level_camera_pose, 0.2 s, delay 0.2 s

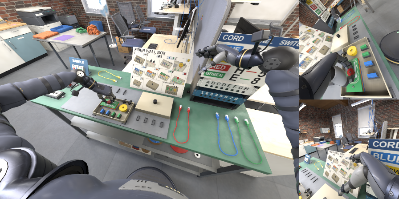R 225 229 422, -70 66 27, 9 -30 95, 96, tips 15 -12 123, 21 106 124, 4 106 125, -13 107 122, -28 104 102. L -267 507 418, 0 100 0, -100 0 -1, 18, tips 16 -29 124, 24 -61 125, 6 -62 125, -10 -43 56, -22 -42 51. Base. Camera 562, 0 76 65, 100 0 0
R556557356430566527509470595096t500500500i500500500m500500500r500500500l500500500 L433627355500600500400500499018t500500500i500500500m500500500r500500500l500500500 B500500500

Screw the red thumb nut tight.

R557557356429565527509470595096 L434627355500600500437500577003t499486496i499506498m500505498
